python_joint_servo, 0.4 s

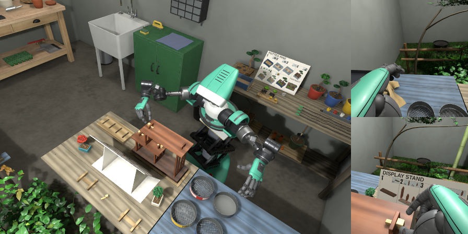R joints 106 28 -38 76 77 -84 39, 647 -77 1143, -1 57 -82, 97 21 13, 13, tips 15 27 124, 15 66 126, 7 44 73, -10 40 66, -21 39 59. L joints 120 71 -42 73 68 -94 42, 551 533 1200, 44 -34 -83, -75 -64 -14, 96, tips 15 31 112, 21 -124 112, 4 -124 114, -12 -125 109, -29 -121 88. Torso joints 121. Base. Camera 1185 727 2112, -50 -52 -69, -78 63 9
right.servo_j([1.858, 0.485, -0.666, 1.321, 1.343, -1.472, 0.674])
right.gripper.move(0.013)
right.move_thumb(0.015, 0.027, 0.124)
right.move_index(0.015, 0.066, 0.126)
right.move_middle(0.007, 0.044, 0.073)
right.move_ring(-0.010, 0.040, 0.066)
right.move_little(-0.021, 0.039, 0.059)
left.servo_j([2.096, 1.233, -0.728, 1.271, 1.195, -1.640, 0.729])
left.gripper.move(0.096)
left.move_thumb(0.015, 0.031, 0.112)
left.move_index(0.021, -0.124, 0.112)
left.move_middle(0.004, -0.124, 0.114)
left.move_ring(-0.012, -0.125, 0.109)
left.move_little(-0.029, -0.121, 0.088)
torso.move(0.121)
base.move(0.000, 0.000, 0.000)

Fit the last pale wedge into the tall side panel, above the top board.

right.servo_j([1.987, 0.425, -0.658, 1.161, 1.347, -1.532, 0.628])
right.move_middle(0.007, 0.043, 0.074)
right.move_little(-0.021, 0.039, 0.060)
left.move_little(-0.030, -0.121, 0.088)
